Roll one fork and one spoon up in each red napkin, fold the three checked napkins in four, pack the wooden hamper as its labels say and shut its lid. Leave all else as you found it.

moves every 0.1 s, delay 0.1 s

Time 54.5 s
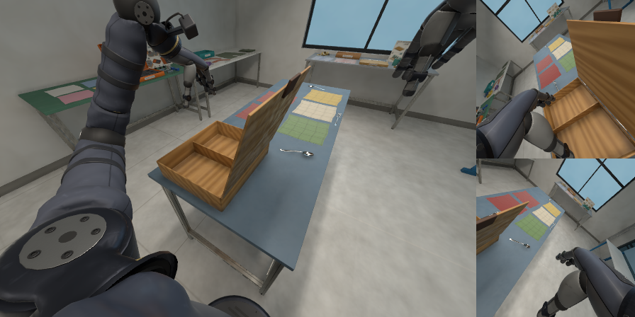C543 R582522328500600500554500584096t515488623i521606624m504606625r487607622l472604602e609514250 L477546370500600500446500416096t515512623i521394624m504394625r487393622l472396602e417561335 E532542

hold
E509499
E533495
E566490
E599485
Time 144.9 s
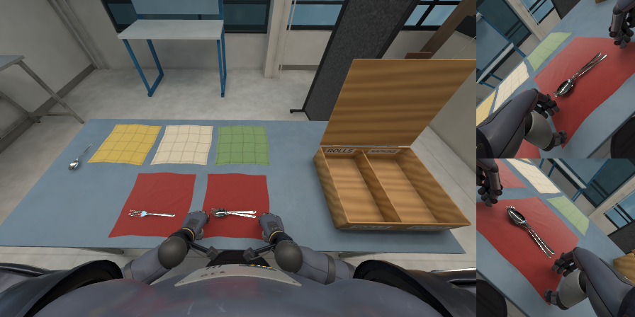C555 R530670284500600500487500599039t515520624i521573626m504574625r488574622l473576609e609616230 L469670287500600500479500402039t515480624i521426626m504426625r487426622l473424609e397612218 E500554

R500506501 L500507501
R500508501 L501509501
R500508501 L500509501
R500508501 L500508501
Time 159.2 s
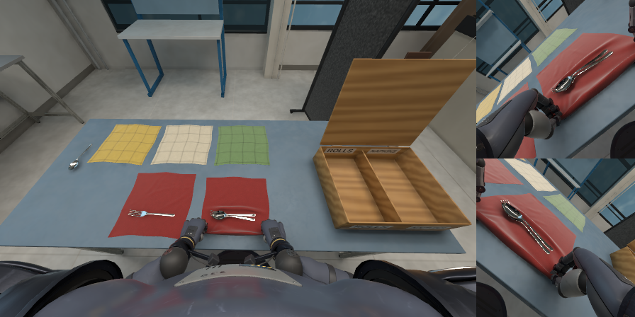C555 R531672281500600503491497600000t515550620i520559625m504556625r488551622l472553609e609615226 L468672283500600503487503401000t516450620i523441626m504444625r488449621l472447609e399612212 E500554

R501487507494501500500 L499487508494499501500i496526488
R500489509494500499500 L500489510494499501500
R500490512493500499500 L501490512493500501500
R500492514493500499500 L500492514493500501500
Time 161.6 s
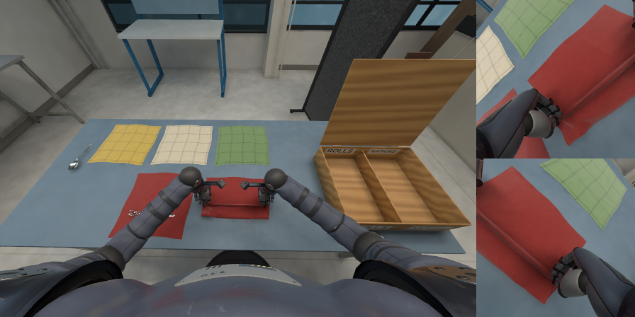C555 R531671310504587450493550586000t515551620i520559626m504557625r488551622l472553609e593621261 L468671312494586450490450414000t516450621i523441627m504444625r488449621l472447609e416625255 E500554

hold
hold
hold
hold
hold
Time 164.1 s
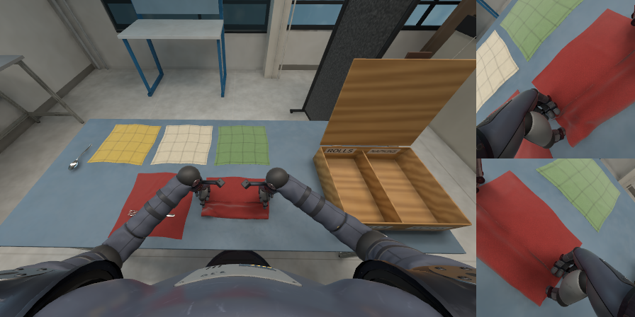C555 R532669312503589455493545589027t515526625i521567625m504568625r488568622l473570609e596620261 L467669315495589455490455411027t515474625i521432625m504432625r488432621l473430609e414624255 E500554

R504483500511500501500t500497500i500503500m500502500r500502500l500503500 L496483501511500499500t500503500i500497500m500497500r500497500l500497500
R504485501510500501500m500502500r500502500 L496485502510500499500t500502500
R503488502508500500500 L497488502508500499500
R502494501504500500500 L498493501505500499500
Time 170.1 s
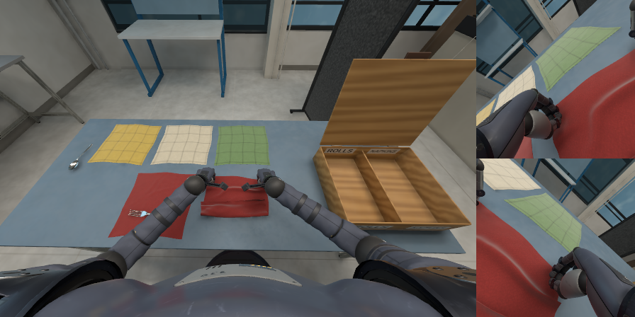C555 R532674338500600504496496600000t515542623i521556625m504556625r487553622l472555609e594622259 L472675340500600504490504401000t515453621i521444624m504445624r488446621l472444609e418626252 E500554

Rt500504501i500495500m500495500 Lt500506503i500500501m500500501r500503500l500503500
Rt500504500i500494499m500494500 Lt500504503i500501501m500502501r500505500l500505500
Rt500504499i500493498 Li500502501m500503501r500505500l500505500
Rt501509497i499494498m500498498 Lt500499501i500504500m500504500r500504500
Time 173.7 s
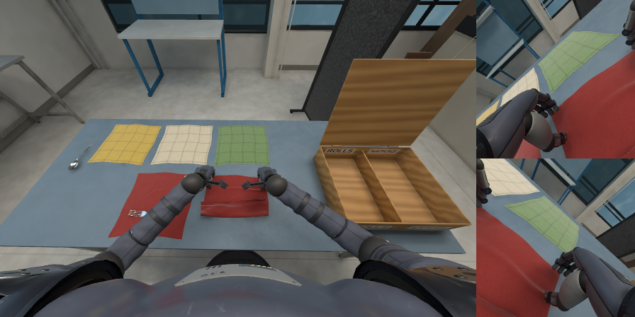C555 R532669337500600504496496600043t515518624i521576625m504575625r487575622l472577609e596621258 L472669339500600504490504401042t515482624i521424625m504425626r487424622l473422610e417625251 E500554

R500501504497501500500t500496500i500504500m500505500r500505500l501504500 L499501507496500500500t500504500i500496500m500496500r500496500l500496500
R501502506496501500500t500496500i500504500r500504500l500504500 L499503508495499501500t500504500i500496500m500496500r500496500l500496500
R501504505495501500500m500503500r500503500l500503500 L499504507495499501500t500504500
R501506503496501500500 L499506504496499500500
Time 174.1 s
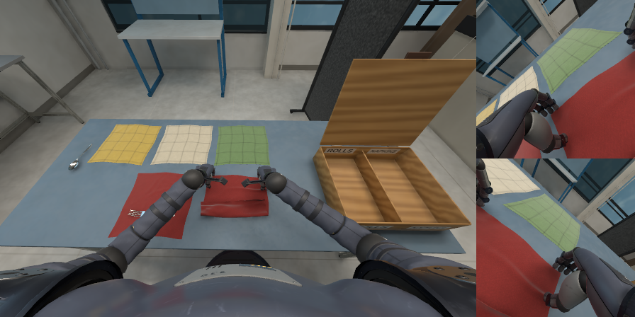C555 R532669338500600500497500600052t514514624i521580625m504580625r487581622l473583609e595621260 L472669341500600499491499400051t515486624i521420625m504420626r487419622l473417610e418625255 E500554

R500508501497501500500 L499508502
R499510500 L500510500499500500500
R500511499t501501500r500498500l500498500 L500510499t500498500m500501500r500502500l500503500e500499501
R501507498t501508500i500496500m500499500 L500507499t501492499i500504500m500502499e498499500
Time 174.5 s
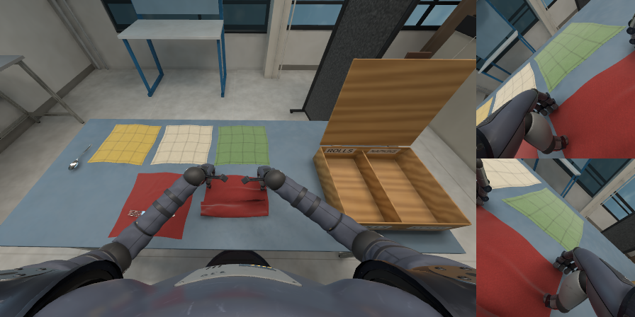C555 R532672339500600495498505600054t514512624i521581625m504582625r487582622l472584609e593621262 L472673342500600495492495400055t515488624i521419625m504419626r487418621l472416610e420625257 E500554

R500502498t500505500m500496500r500496500l500495500 L500502498t500495500m500505500r500504500
R500502496t500503500i500495500r500496500 L500502496t500498500i500501500m500501500r500506500l500505500
R500501496t500503500i500495500m500496500r500495500l500495500 L499502496t501488498i500507499m500504499r500506500l500506500
R501501496m500496500r500496500 L499502496t500497500i500504500m500504500r500503500l500502500
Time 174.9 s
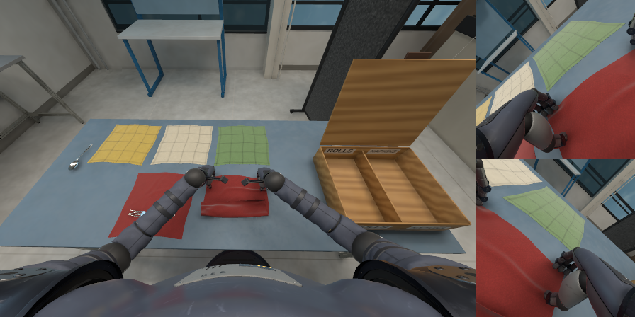C555 R532674338500600495498505600046t515517624i521578625m504579625r487578622l472579609e593622261 L472674342500600495492495400046t515483624i521421625m504422625r487422622l472420610e419625257 E500554

R501501497t500503500i500495500m500496500r500495500l500495500 L499501496t500497500i500504500r500504500l500503500
R500501497t500503500i500496500m500496500 L500501497i500503501m500504501l500503500
R500501497t500503500m500496500 L500501497i500504500m500504500
Rt501511498i500495499m500498500r500496500l500497500 Lt500490498i500505499r500503500l500504500
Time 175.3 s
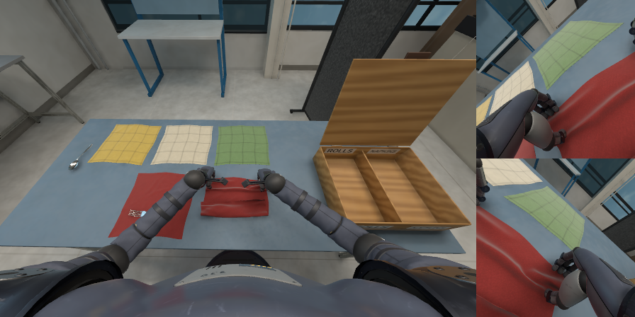C555 R532674336500600495498505600037t515521624i521572625m504574625r487572622l472574609e594622260 L472674340500600495492495400037t515478624i521426625m504427625r487428622l472425610e418625255 E500554

Rt502526492i500487497m500494498r500496500l500496500 Lt502474493i500513497m500506498r500504500l500504500
R500501500t503533487i500482495m501491497r500496500l500496500 Lt503467488i500516496m501509497
Rt502518494i500489498m501493499r500496500l500496500 Lt499510503i500496502m500498501r500498500l500498500
Rt500500502i500498501m500497501r500495500l501495500 Li500490503m500495502
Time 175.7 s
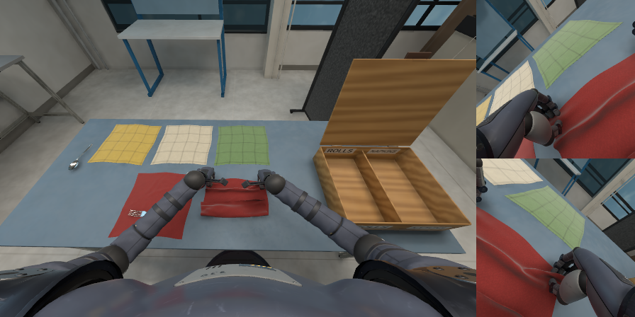C555 R532674336500600495498505600003t517545617i521559622m504566623r487568622l472570609e594622259 L472674339500600495492495400002t517454618i521440623m504434623r487432622l472430610e418625255 E500554

Rt500496503m500499501r500495500l501495500 Lt498523506
Rt499493504m500499501r500495500l500495500 Li500495500
Rt499493503i500499500r500496500l500496500 Li501496500
Rt499493503i500501501r500497500l500497500
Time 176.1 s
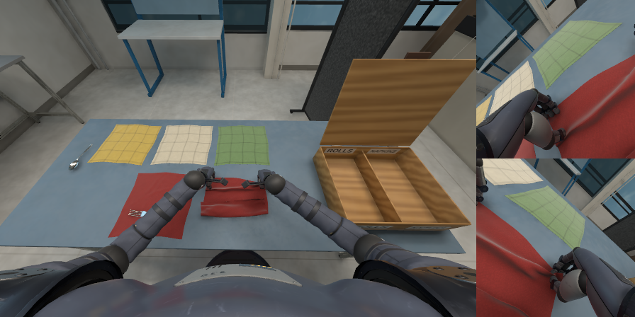C555 R532674336500600495498505600002t516544620i521558624m504563624r487562622l473564609e594622260 L472674340500600495492495400031t515476624i521431625m504430625r487429622l472427610e418625255 E500554

Rt499495502i500502501r500498500l500498500
Rt500496502m500500501r500498500 Li500498501
Rt500497501l500499500 Lm500499501
Ri500501501 L500501500498500500500t500503501i500495501m500496501r500497500l500497500
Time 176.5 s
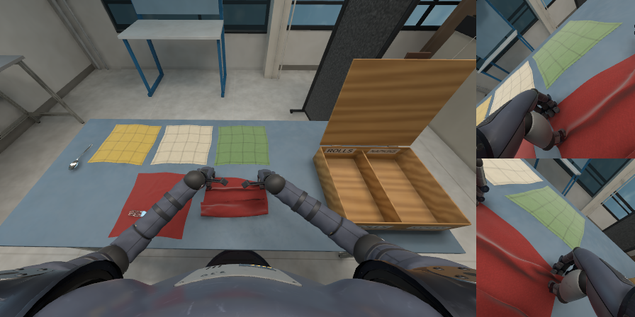C555 R532674336500600495498505600010t515536623i521560624m504563625r487558622l472560609e594622260 L472674340500600495492495400032t515477624i521429625m504430625r487429622l472427610e418625255 E500554

R500501501501500500500t500496501i500503501m500502501r500504500l500503500 L500499500492500501500t500503500m500495500
Rt500495501i500504501r500506500l500506500 L500498501486500501500t500505500i500492500m500493500r500496500l500495500
R500501501502500500500t500494500i500504500m500502500r500507500l500507500 L500498502484500501500i500493500r500497500
Rt500499500i500501500m499499500r500502500l500502500 L500498501487500501500t500506500i500491500m500495500r500495500l500495500
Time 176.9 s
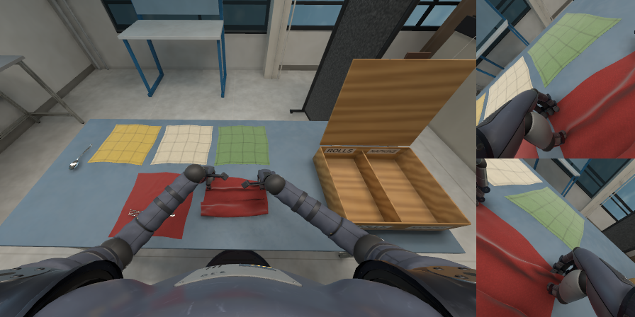C555 R532674336500600496498504600017t515531624i521562625m504563625r487562622l472564609e594622260 L472673339499598482492482402042t515481624i521425625m504424625r487425622l472423610e420625260 E500554

R500501501502500500500 L500499498i500491500
R500501501502500500500m499500500r500494500l500494500 L500500495500500500500t500506500i500489500m500495500r500494500l500494499
R500501501502500500500t501514496i500494498m500497499r500494500 L499501494503500500500t500505500i500489499m500496500r500495500l501495499
Rt503528489i500486495m501493497l500496500 L499501495503500500500t501506500i500489499m500495500r500494500l501494500
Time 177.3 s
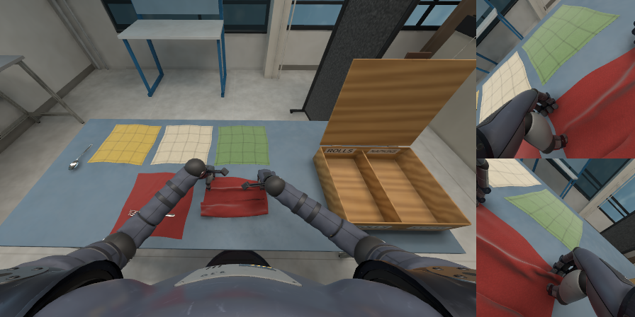C555 R532674337500600500498500600016t515531624i521562625m503562625r487561622l472563609e594622258 L472672338498597475492475403055t514487624i521416625m504418625r487419622l472417609e421624263 E500554

R500500501502500500500t505537480i499480492m501489496 L500501496503500500500t501506500i500490499m500495500r500495500l500495500
R500500502502500500500t504528484r500499500l500498500 L500501496504500500500i500494500m500497500
R500500501502500500500i499482492m500494498r500498500 L500502497506500500500t500502500i500497500r500498500
R500500501i499481492m500493497l501498500 L500503497507500499500i500500501
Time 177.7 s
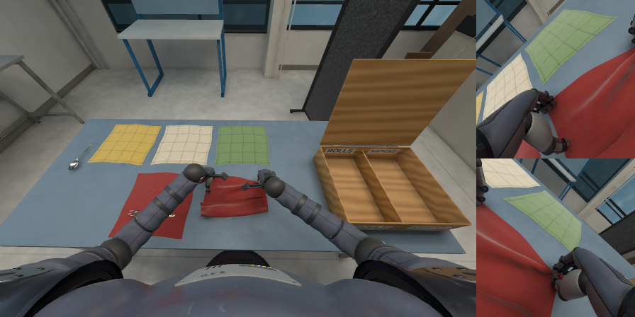C555 R532675337500600502498498600000t515548619i520558624m504556623r487558622l472560609e594622257 L471672336498598480492480402068t515493624i521407624m504413625r487413622l472411609e419624259 E500554

R500500501501500500500t505524486i499479492m501492497r500497500l501497500 L499503497508500499500i500502500
R500500501i500479491m501492497 L499504497508500500500i500503500
Rt506525485i502478491r500498500l500498500 L500504498508500500500i500505500
Ri502477490m500491496r500498500l500498500 L501503498507500499500i500504500m500499500
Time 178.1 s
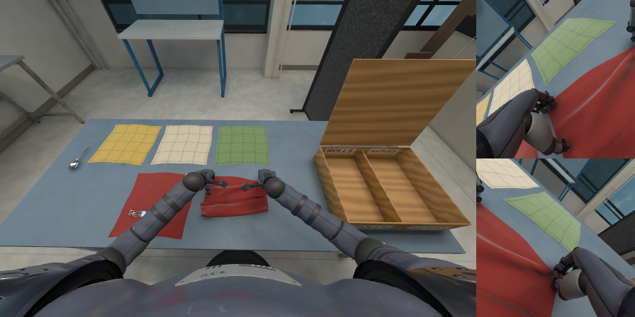C555 R532675337500600503498497600000t513548619i517558625m504556624r487554622l473556609e594622257 L471674336499600493492493401067t515494624i521409625m504414625r487413622l472411609e417625254 E500554

Rt507526485 L500502499504500499500
L500501500i500502500
Rt506526484r500499500l500499500
Rt506526484m502490496
Lt500497500i500504500m500502500r500502500l500503500
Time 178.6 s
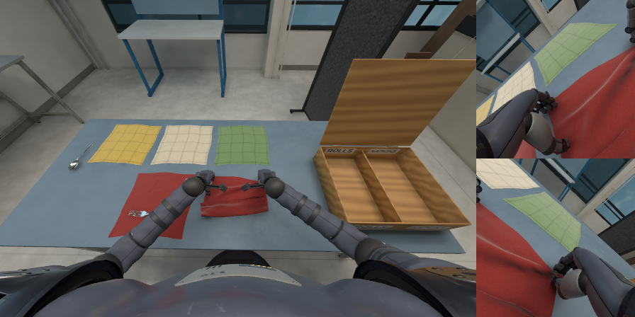C555 R532675337500600504498496600000t514549619i519559625m503556624r487553622l473554609e594622257 L471674335500600498492498400066t515494624i521413625m504413625r487413622l472411609e417626250 E500554

Ri501476490 L500500500500500500500t500493500i500505500r500507500l500506500
Lt500498500i500503500r500502500l500502500
Rt506527483i500476489m500490495r500499500 L500501500501500500500t500495500i500504500m500505500r500504500l500503500
Ri500476489l500499500 Lt500496500i500506500r500505500l500505500
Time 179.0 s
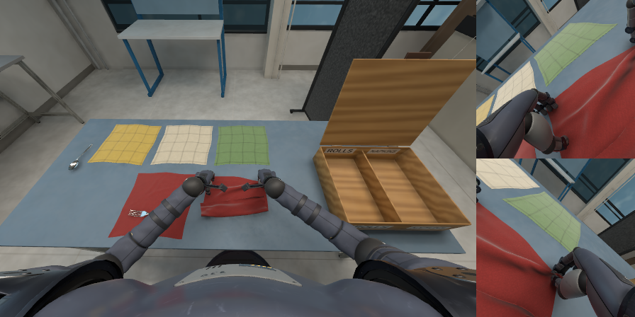C555 R532674337500600504498496600000t515549620i520558625m505555625r487552622l473554609e594622257 L471674335500600498492498400058t515489624i521417625m504415625r487417622l472415609e417626250 E500554

Rm500489495 L501500500m500505500
Lt500496500i500505500m500504500r500505500l500505500
L500500501501500500500t500496500i500504500m500505500r500505500l500505500
Rt505528483i498475489r500499500 Lt500494500i500504500m500507500r500505500l500505500
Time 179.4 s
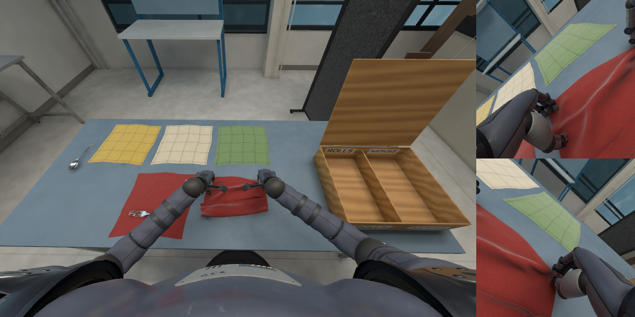C555 R532674337500600504498496600000t516549620i521558626m504554625r487551622l472553609e594622257 L472674335500600499492499400049t515485624i521423625m504420625r487422622l472420609e417626250 E500554

Lt500496500i500504500m500504500r500505500l500505500
Rl500499500 Lt500494500i500506500m500506500r500505500l500505500
Rt505528482i498474488m501490494r500499500 L501501501501500500500i500504500r500505500l500505500
Rt505529482m501489494l500499500 Lt500494500i500505500m500506500r500505500l500505500
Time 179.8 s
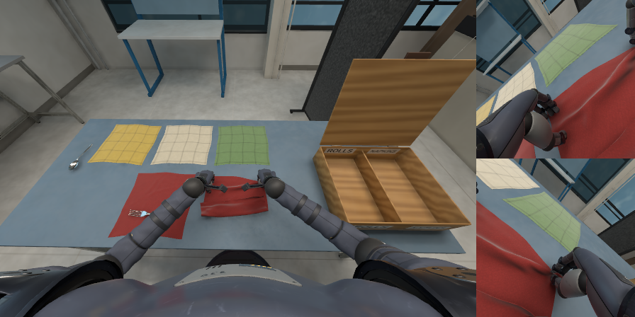C555 R532674338500600504498496600000t516549620i522558626m503554625r487550622l472553609e594622257 L471674336500600500492500400036t515479624i521429625m504427625r487429622l472428609e417626250 E500554

Lt500490500r500505500l500505500
L500501501501500500500t500493500i500505500m500506500r500505500l500505500
Lt500494499i500505500r500504500
Lt501487496i500507499m500504499r500504500l501503500
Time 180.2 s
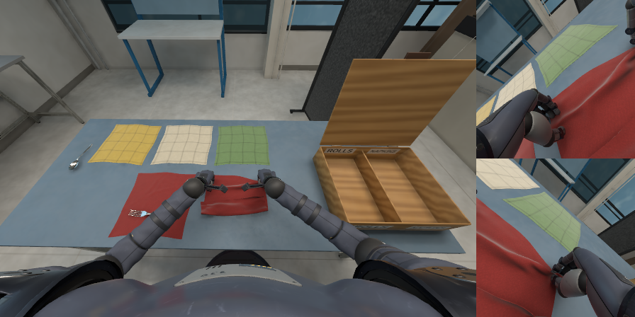C555 R532674338500600504498496600000t515550620i520559626m502554625r487550622l472552609e594622257 L472674336500600501492501400024t515472625i521434625m504433625r487435622l472433609e417626250 E500554

Lt503471488i500514495m500507497r500504500l501503500
L501500501501500500500t505463481i499520492m500511496l500503500
Lt503474485r500503500l500503500
Lt503480489i499516493m500506498r500503500l500503500
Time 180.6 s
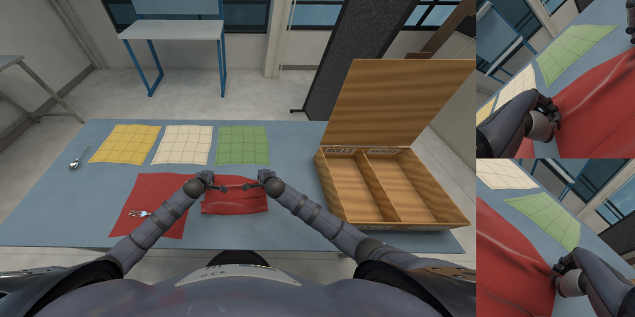C555 R532674337500600504498496600000t515550620i520559626m502554625r487550622l472552609e594622257 L472675336500600502492502400000t516450617i521443623m504443622r487440622l473438609e417626249 E500554

L500500500t499517508i501496502m500495504
Lt500512508i502499502m500499504r500506500l500505500
Lt500509506i502501501m500500502l500505500
Lt500499501i501504500m500505500r500506500l500505500
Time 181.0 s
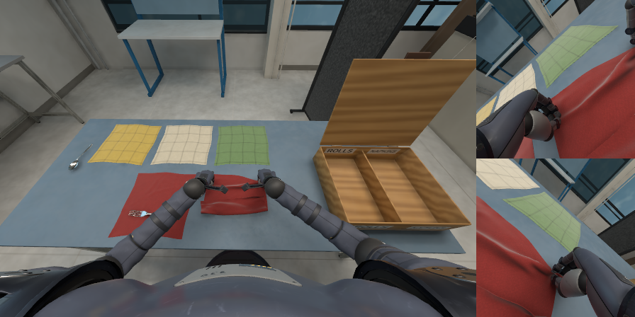C555 R532674337500600504498496600000t515550620i520559626m502554625r487550622l472552609e594622257 L472675336500600503492503400001t515458623i520441625m504443625r487444622l472442609e417626249 E500554

Lt500496500i500505500m500505500r500506500l500505500
Lt500496500i500504500m500505500l500505500
Lt500496500i500505500m500505500
Lt500496500i500506500m500505500
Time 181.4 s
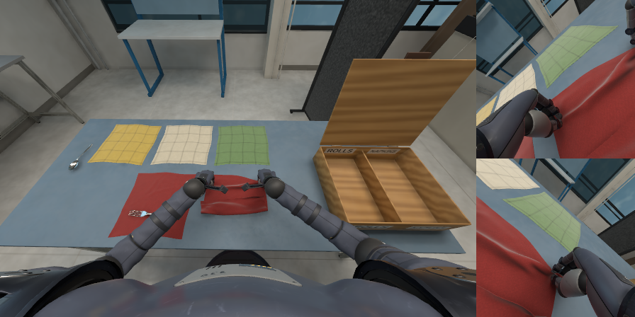C555 R532674337500600504498496600000t515550620i520559626m502554625r487550622l472552609e594622257 L472674336500600503492503400000t515457625i521445626m504448625r487452622l472449609e417626249 E500554

L500496500i500506499
L500490500i500507498
L500489502499500500500t500498499i500504499m500500499r500498500l500498500
L501494503498499500500t500500499i499501499m500499499l500497500
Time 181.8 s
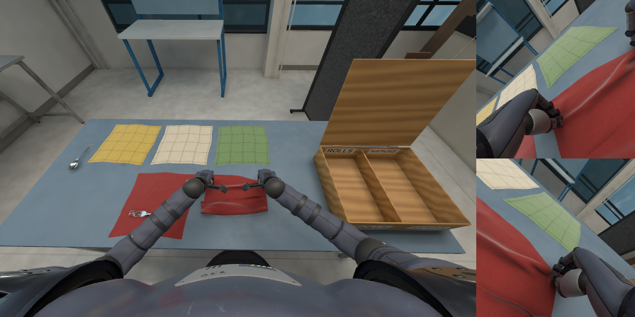C555 R532674337500600504498496600000t515550620i520559626m502554625r487550622l472552609e594622257 L472672336500600503492503400000t515458626i522448626m504451626r487453622l472451609e417626249 E500554

L501498503497499500500t500505499i499493501m500492499r500492500l500492500
L501499504496499500500t500508499i500492500m500490500l500489501
L502498505495499500500t501505499i500492500r500492500l500493500
L502498505495498500500t500505500i500494499m500495500r500494500
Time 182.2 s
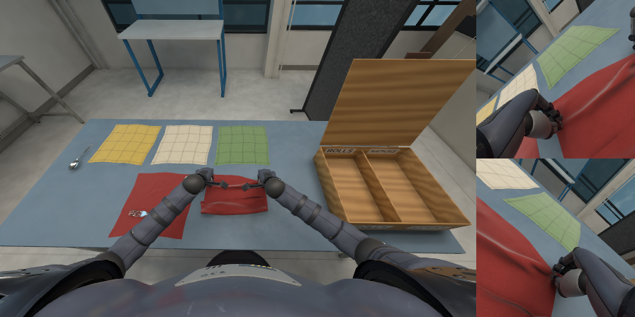C555 R532674337500600504498496600000t515550620i520559626m502554625r487550622l472552609e594622257 L472671337500600499493499400002t515462625i521445627m504445625r487446622l472443610e418626252 E500554

L501498504496498500500t500505500i500494499m500495500r500492500l500495499
L501499503497499500500t500512500i500487500m500488500r501491499l500488500
L501502502t500519500i500481500m500482500r500481500l500480500
L500506501499500500500t500524500i500476500m500478500r500476500l498476500
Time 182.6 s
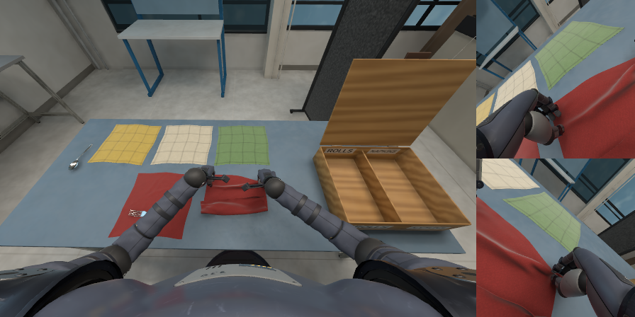C555 R532674337500600504498496600000t515550620i520559626m502554625r487550622l472552609e594622257 L473670339500600492495492400020t515470625i521436625m504436625r488436621l472434609e420626256 E500554

L500509500t500526500i500475500m500475500r500473500l500479498
L500510500t500513500i500492500m500488500r500491500l501491498
L500507499t500497499i500505499m500503499r500503500l502503500
L500503498t500503499i500497499m500500499r500499500l501498499e497499500
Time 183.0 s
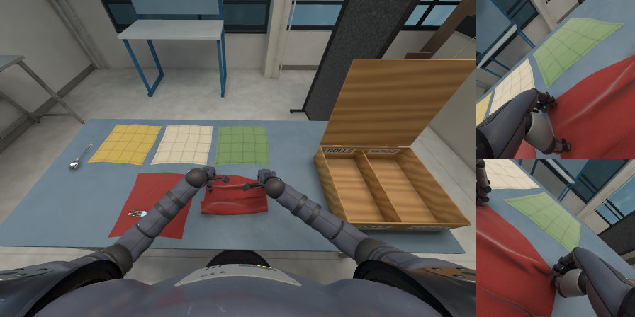C555 R532674337500600504498496600000t515550620i520559626m502554625r487550622l472552609e594622257 L473673339500600491495491400075t515499625i521408626m504408626r488409622l472408608e421626256 E500554

L500502496t500503500i500495500m501497500r500495500
L499501496t500501500i500497500m501497501r500497500l500498500
L500502496500500500500
L500502496t500500499i500501500r500501500l500504501
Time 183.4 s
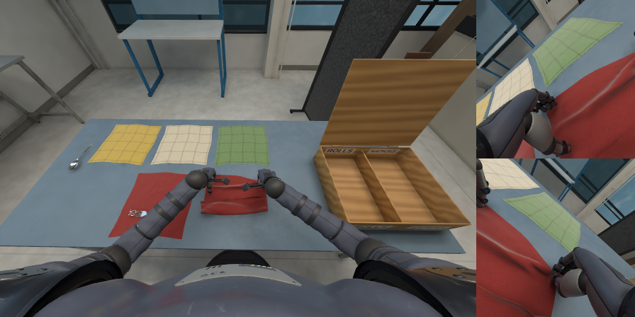C555 R532674338500600504498496600000t515550620i520559626m502554625r487550622l472552609e594622257 L473674338500600492495492400075t515498625i521408626m504409625r487408622l472407608e420626255 E500554

L500502495500500500500t500499500i500501500r500505500l500505501
L500503495t501487500i500507500m500504500r500506500
L500503496t500494500i500505500m500505500r500503500l500502500
L499503496t500497500i500504500r500502500
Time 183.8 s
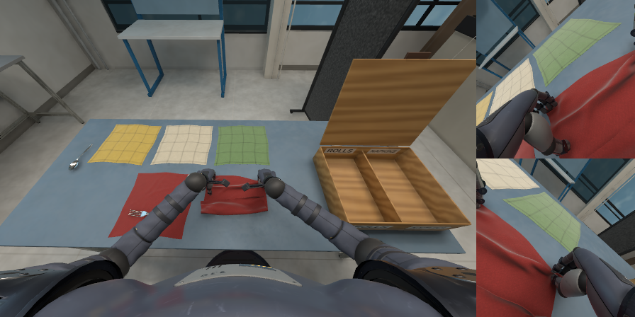C555 R532674338500600504498496600000t515550620i520559626m502554625r487550622l472552609e594622257 L473674336500600493495493400068t515493625i521412625m504409625r488413622l472412609e419626253 E500554

L499502496t500501500i500501500m500501500r500502500l500501500
Lt500487499i500507500m500503500r500504500l500503500
L500502499t499500500i500501500m500504500r500501500l500500501
L500502500500500500500t500503500l500502500
